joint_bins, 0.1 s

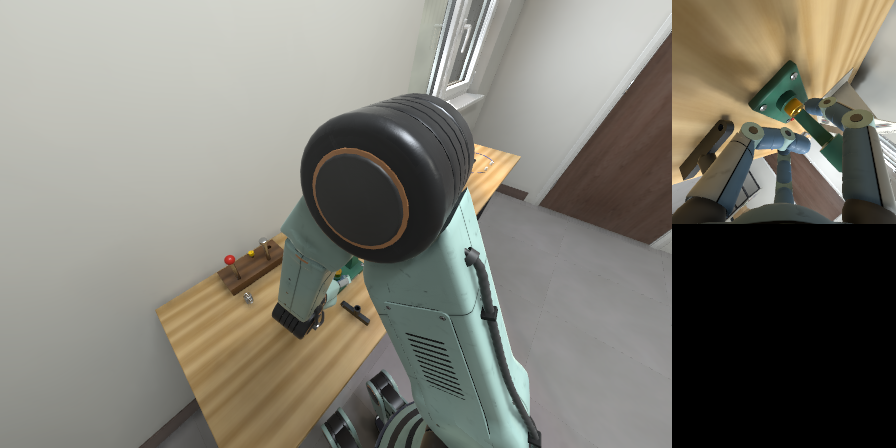R joints -19 14 141 86 -49 -20, 369 -48 59, 43 -60 -67, 40 -54 74, 46, tips 0 22 117, 31 18 147, -31 18 147. Torso joints 143. Base. Head -35 42. Camera 52 162 640, 60 -43 -67, -58 -82 0

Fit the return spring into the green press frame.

125 126 129 132 126 127 82 128 127 130 128 128 128 128 128 128 128 128 128 128 128 128
